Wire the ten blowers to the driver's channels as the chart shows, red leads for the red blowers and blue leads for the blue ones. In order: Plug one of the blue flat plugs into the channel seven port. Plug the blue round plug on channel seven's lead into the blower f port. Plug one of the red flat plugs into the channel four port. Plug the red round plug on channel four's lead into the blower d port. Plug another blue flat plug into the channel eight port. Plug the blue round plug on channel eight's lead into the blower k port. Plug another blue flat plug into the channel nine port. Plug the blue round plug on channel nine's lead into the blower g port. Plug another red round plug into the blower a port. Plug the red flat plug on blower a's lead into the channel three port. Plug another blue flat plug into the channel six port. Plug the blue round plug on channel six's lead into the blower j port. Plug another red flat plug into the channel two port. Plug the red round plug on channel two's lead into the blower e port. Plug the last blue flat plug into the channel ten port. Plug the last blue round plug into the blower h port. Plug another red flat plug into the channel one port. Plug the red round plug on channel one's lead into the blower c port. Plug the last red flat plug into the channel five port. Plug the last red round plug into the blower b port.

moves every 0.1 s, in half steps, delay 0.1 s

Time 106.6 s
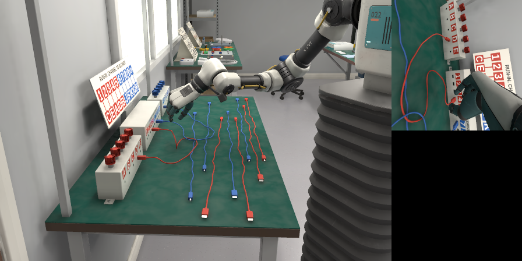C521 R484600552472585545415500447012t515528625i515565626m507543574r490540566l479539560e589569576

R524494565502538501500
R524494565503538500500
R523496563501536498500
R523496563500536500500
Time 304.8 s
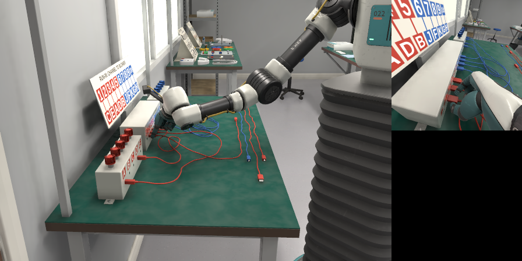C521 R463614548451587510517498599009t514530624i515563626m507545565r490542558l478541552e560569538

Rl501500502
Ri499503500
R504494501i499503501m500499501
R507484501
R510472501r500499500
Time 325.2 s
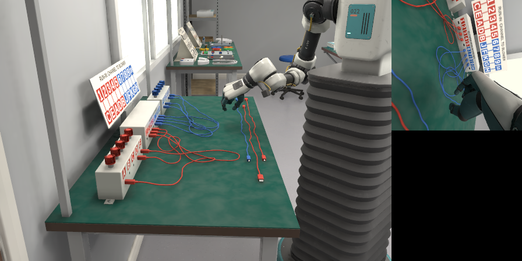C521 R539606599490585552402500482011t515528624i515565625m507543574r490540566l479539560e621576635

R554502563503532500500
R543500552503526500500
R529500534500518500500
R513498513500508500500
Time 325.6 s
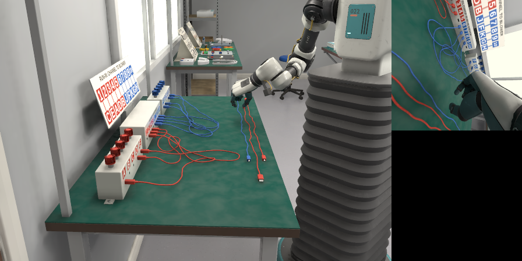C521 R550607613502585553400500504011t515528624i515565625m507543574r490540566l479539560e623565648

hold
hold
hold
hold
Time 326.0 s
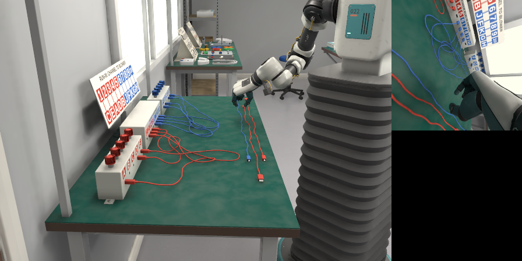C521 R551607614503585553400500506011t515528624i515565625m507543574r490540566l479539560e623562650

R498500496
R497502495
hold
hold
hold
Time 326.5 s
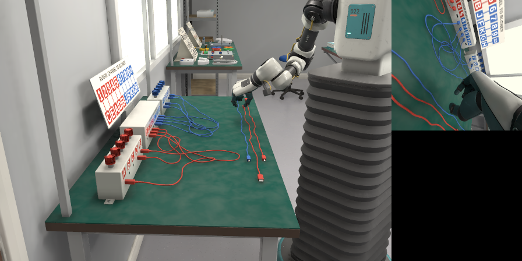C521 R550608614503585553400500506011t515528624i515565625m507543574r490540566l479539560e623563650

B499499500
B496496500
B492492500
B488488500
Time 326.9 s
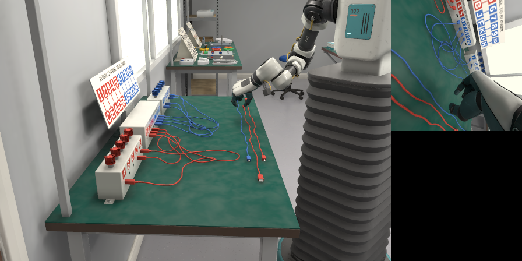C521 R551608614503585553400500506011t515528624i515565625m507543574r490540566l479539560e623563651

B484485500
B480481500
B477478500
B475476500
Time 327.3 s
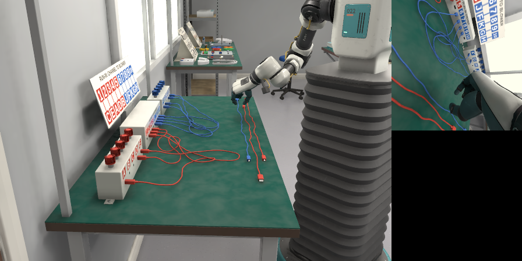C521 R551608625503585553400500506011t515528624i515565625m507543574r490540566l479539560e624562660

B473474501
B471472501
B469470500
B468468500
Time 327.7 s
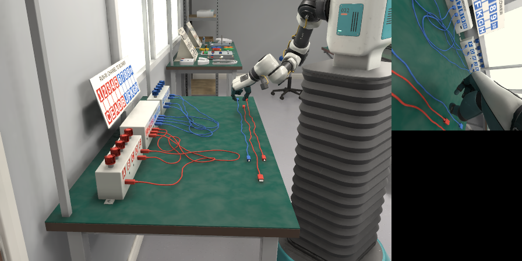C521 R553608641503585553400500506011t515528624i515565625m507543574r490540566l479539560e625563676

B467468500
B467468500
B468469500
B468469501
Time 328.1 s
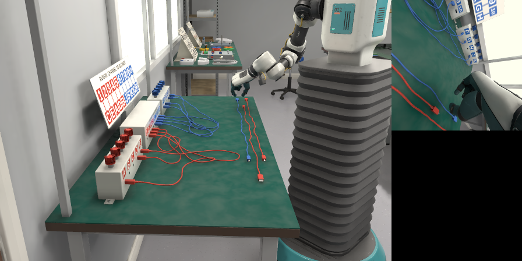C521 R555608661503585553400500506011t515528624i515565625m507543574r490540566l479539560e627563695

B470471501
R501498496 B472472500
B474475500
B476477500
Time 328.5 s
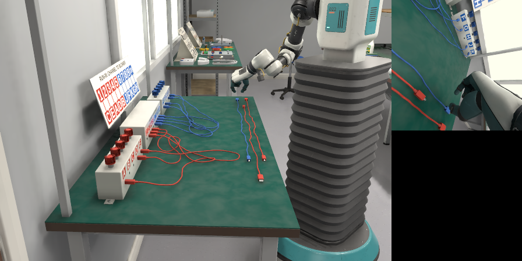C521 R556608679503585553400500505011t515528624i515565625m507543574r490540566l479539560e628563713

B479480500
B483483500
B486486500
B490490500
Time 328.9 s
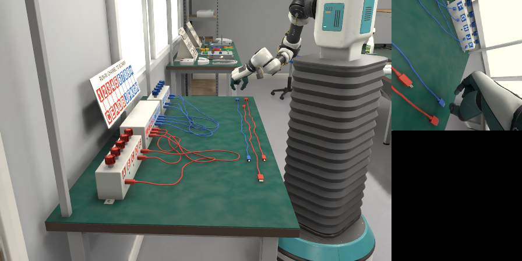C521 R557608691502585553400500505011t515528624i515565625m507543574r490540566l479539560e630563725

B493494500
hold
hold
hold
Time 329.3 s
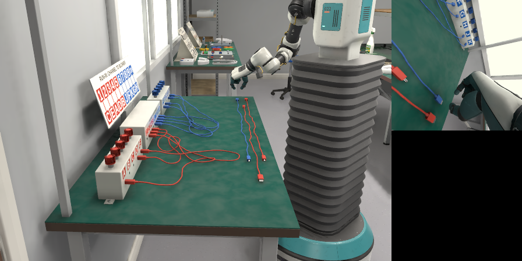C521 R557608694503585553400500505011t515528624i515565625m507543574r490540566l479539560e630564730

hold
hold
hold
hold
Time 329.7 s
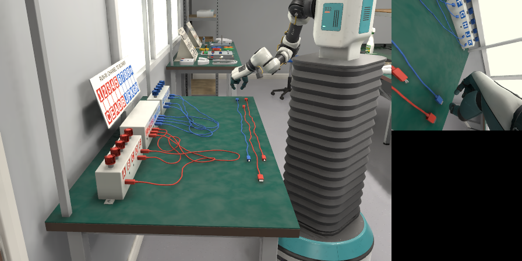C521 R557608694503585553400500505011t515528624i515565625m507543574r490540566l479539560e630563730

hold
hold
R500514500
R501532506
R499546507
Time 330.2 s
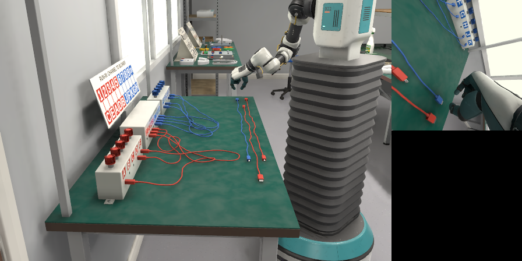C521 R557609694503585553400500505011t515528624i515565625m507543574r490540566l479539560e630563730

R499550504
R499546502500502500500
R500538497
R500526497500500500500
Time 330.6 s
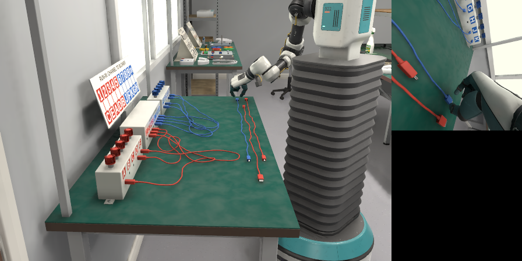C521 R557619696503585553400500506011t515528624i515565625m507543574r490540566l479539560e635566726

R500516497
R500506497
Rt500500501
Rt501502500i501498500
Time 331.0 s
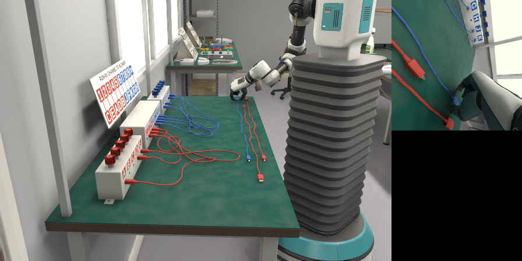C521 R557623696503585553400500506011t514528624i515565625m507543574r490540566l479539560e637568724

Rt501506499i501493499m500500497r500500498l500500498
Rt501507498r500500497l501500497
R501500498t501505499i501495499m500500497
Rt501500500i501497499m500500497r500500497l501500497
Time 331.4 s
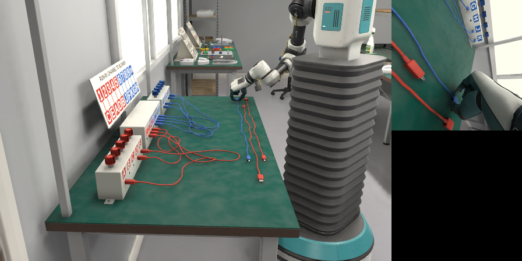C521 R557623695503585553400499506005t515533623i515564625m507543572r490540564l479539558e637568724

Rt500503500i501492498m500500497r500500497
Rt501509498i502487496m500500497l500500498
Ri502487496m500500497r500500497l500500498
R501498498t501510497m500500497l500500498
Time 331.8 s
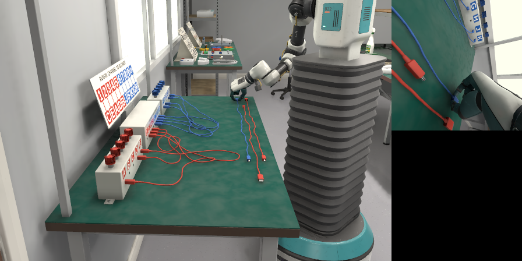C521 R557623695503585553400499506003t515534623i516561624m507543568r490540561l479539555e637568724

Rm500500497r500501497l500501498
Rt502510497i502489497m500500497l500501498
Rt501506498i501493498
R501494498i501494499m500501498r499501498l500501499
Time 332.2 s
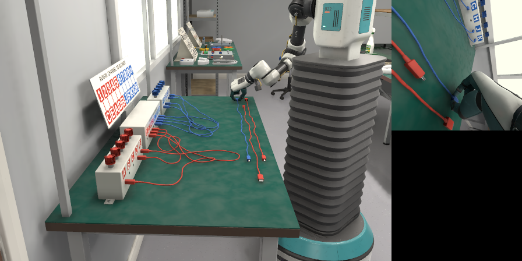C521 R557623695503585553400500506003t515534623i516561625m507544564r490541558l479540552e637568724

R501486498t501509497i501491497l500501499
R498470496t501507498i501493498r500501499
R495452493500498500500i501492497r500502499l500501499
R485442480500490500500t501507498i501492498
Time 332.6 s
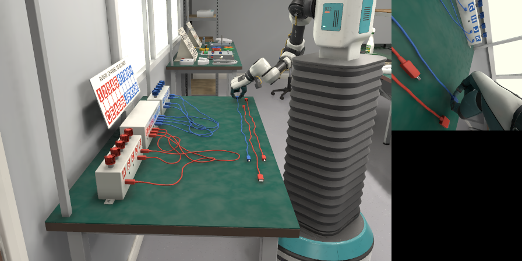C521 R557619695503585553400500506003t515534623i516561625m507545563r490542556l478541551e635567725

R466438459500480500500
R451450441501472498500
R441464430501466498500
R437478426500462500500
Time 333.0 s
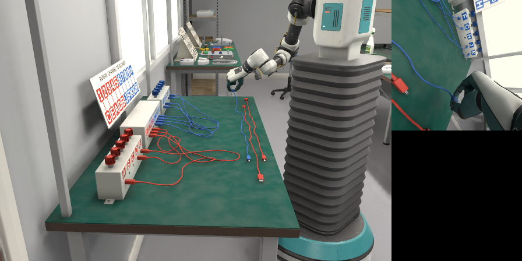C521 R549608687495585553401500490003t516534623i516561625m507544563r490543556l478542551e627566727

R438488427500462500500t501509498i502490497
R438494427500462500500t501511497i502488496
R438496427499462502500t501514496i502486495
R438498427499462502500t502516494i503484494
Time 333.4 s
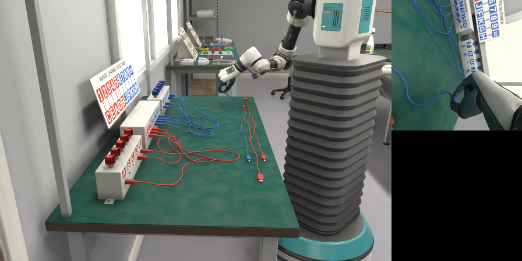C521 R535606672481585550407501463003t515534623i516560625m507544563r490543556l478542551e620575716

R437498429500462500500t502518493i503482493
R437498429500462500500t502520492i503480492
R437498429499462502500t502519493i503480492
R437498429499462502500
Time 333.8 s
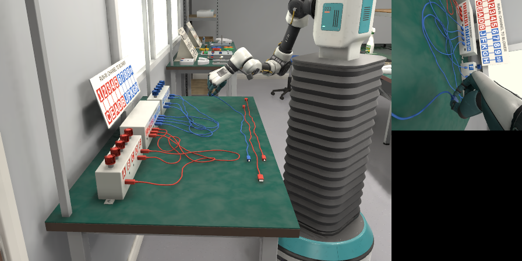C521 R521606656468585542421501438002t515535623i516560625m507544563r490543556l478542551e612580706

R438498430499464502500
R437498429500462500500
R438498430500462500500
R437498432499462502500
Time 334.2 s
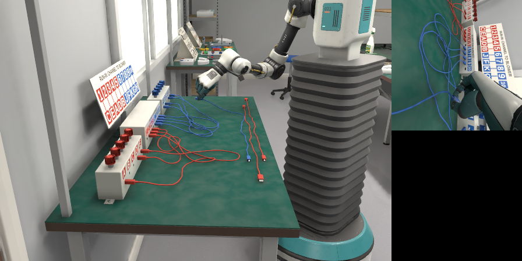C521 R506606641457584532441501419002t515535623i516560625m507544563r490543556l478542551e602582694

R437498432497462500500
R436498431498462499500
R434500432500462500500
R431504432500462500500
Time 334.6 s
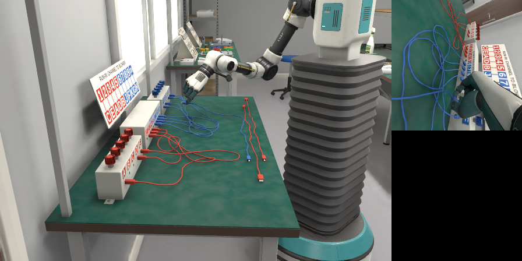C521 R492606626450585518466500406002t515535623i516560625m507544563r490543556l478542551e590581682

R429510435499464502500
R436518446499470502500
R447526464500478500500
R463526482500488500500t504519492
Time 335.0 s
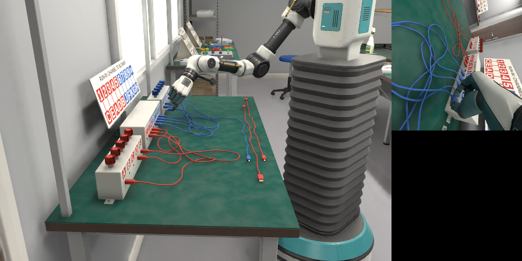C521 R477610613447585506489500401002t515535623i516560625m507544563r490543556l478542551e577574668

R477522496
R490514502
R497504500t501512496i501486495
R503498500t500507498i500492497m500501499
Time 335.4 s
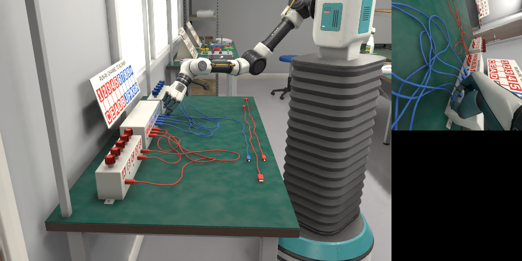C521 R472615612447585504492500400002t517535623i516560625m507544563r490543556l478542551e571570662

hold
Ri501492498
Rt501508498
hold
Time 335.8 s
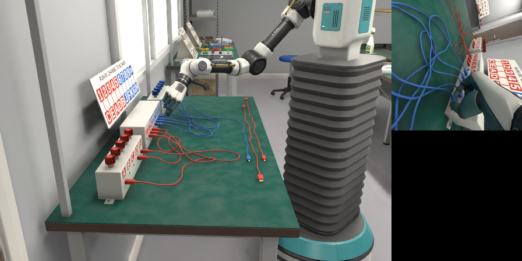C521 R472615611447585504492500400004t516534623i515561625m507545562r490543556l478542551e571570662

R503494503
hold
hold
hold
R504494501499492504500
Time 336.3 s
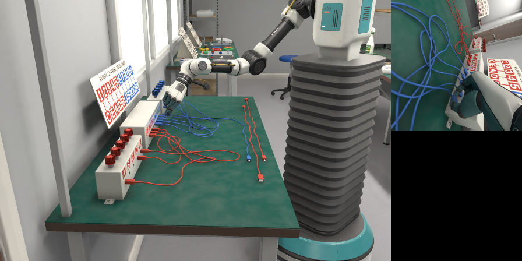C521 R472615612447585504492500400004t516534624i515561625m507545562r490543556l478542551e571570662

R504492501499486507500
R502492501501490506500
hold
R498496499
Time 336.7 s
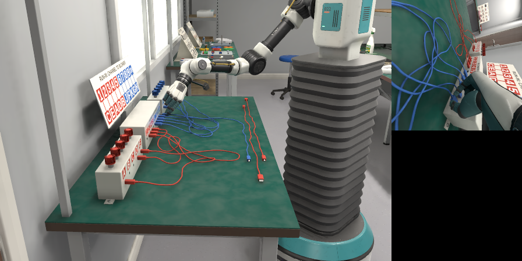C521 R472614612444583501498500400004t516534624i515561625m507545562r490543556l478542551e571570664

R496496499
R494494501503498500500
R493496502506496499500
R496496502504496501500t500509497i502490497m500500501
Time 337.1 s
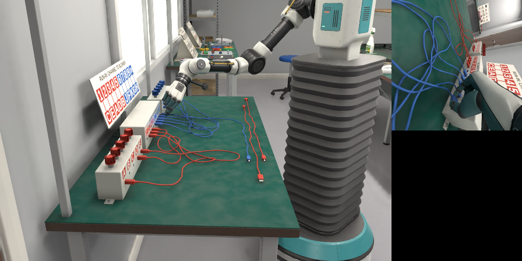C521 R471614612444583501499501400004t517534624i515561625m507545562r490543556l478542551e570569663

Rt499511496i502488496
R499496502t499513495i503486495
Rt499515495i503484494
Rt499520492i503479491
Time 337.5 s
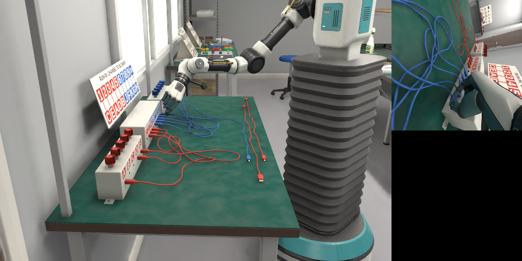C521 R470614612444583501501502400003t518535623i516561625m507545563r490543556l478542551e569568662

R497496503503496500500t500527488i504472487
R495496503506492499500t501528487i505472486
R491494505504492501500t501528487i506471486
R488496505504492501500
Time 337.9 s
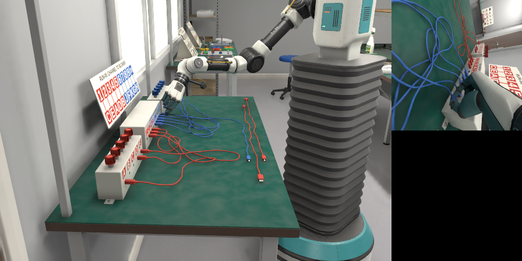C521 R470614612445583501504504400002t517536623i516560625m507545563r490543556l478542551e568567662

R485496506502492501500
R483496504502494501500
hold
R487496503500502503500t498526488
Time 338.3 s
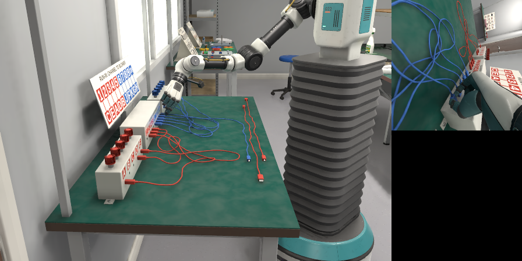C521 R469614612445584499510505401001t519536623i516560625m507545563r490543556l478542551e565564661

R487496503500504503500
hold
Rt497526488
hold
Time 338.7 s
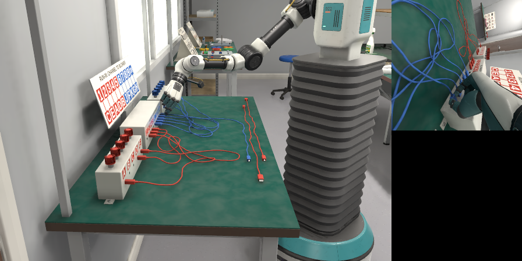C521 R469614612445584500509505401001t520536623i516560625m507545563r490543556l478542551e565564660

R489496504t495523490i505473488
R497496503500498503500t494518493i504478491
R504496501500494500500t495512496i503485495
R504496501t499504499i501494499
R503496500500498500500t502500500i500501500
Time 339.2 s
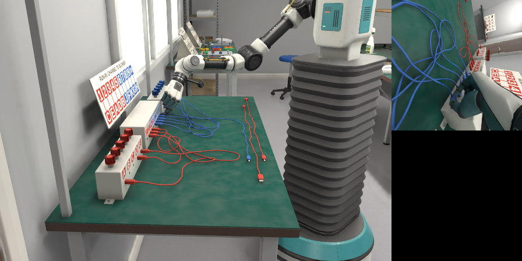C521 R469614613445584498511505401003t518535623i516560625m507545563r490543556l478542551e566564661

Rt502498500i499502500
hold
Rt500499499
hold
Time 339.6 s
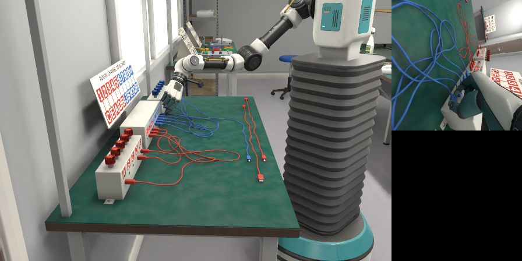C521 R469614613445584498512505401006t520533623i515563625m507545563r490543556l478542551e566565662

R511496499
R517496498499504502500
R518500497496510502500
R515502497496514502500
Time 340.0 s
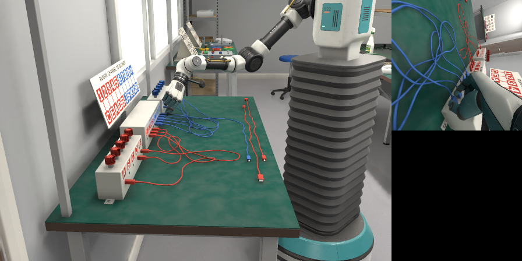C521 R471614612445583499509505401006t520533622i515563625m507545563r490543556l478542551e567566663

R513502497496518502500t498498501i500501500m500500503r500499502l500499501
R508500496493518502500t497497502m500498507r500498506l501498505
R506500499495514503500t497497502m500497506r500498504l500498504
R503498500497510503500t498498501m499499506r500499507l501499506
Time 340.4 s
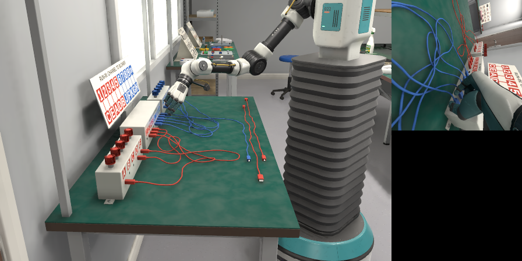C521 R473615612444583502497501400008t517531624i515564625m507544567r490541559l478540554e572570664

Rt498499500m499501504r500499505
Rm499501504r500499505l501500504
R504496498500500500500r500500502
Rt499505500i500495500m500500502r500500501
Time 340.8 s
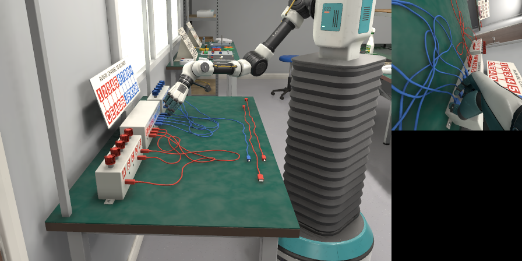C521 R473615612443582503494500400010t515529624i515564626m506544573r490540565l479539559e573571664

R503496500
Ri500494500
Rt500504500i500494500
Rt501504500i501494500
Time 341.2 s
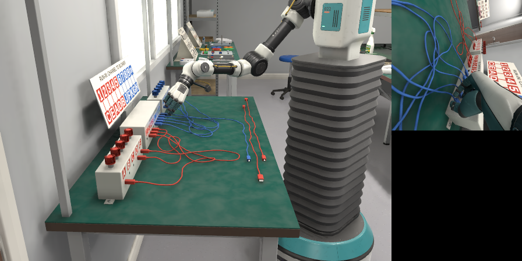C521 R473616612443582503494500400002t515534624i516559626m506544574r490540566l479540559e573571664

Rt500504500i501494500
Rt500504500i501495499
Rt500504500i501494499
Rt500505500i501494498
